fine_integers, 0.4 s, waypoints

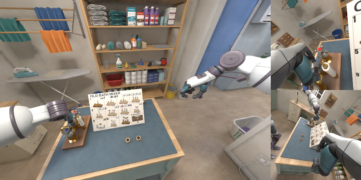R 474 -419 344, 0 0 -100, 32 95 0, 13, tips 24 35 134, 26 82 136, 9 54 93. L 586 364 143, -1 1 -100, -76 -65 0, 8, tips 25 -38 133, 26 -76 135, 9 -56 79. Base. Camera 123 -16 708, 79 -15 -59, -18 -98 0
47355,-41877,34360,5142,30970,-49,1287,2447,3495,13355,2576,8210,13586,878,5432,9299,58592,36393,14290,-28515,13156,163,797,2468,-3792,13278,2636,-7647,13507,850,-5611,7907,0,0,0

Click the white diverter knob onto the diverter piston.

47343,-41806,34331,5119,30977,-106,1394,2367,3407,13367,2567,8257,13584,798,5423,9272,58535,36404,12813,-28514,13155,162,0,2656,-5251,12675,2886,-6163,12795,852,-5609,7918,27,4,-2
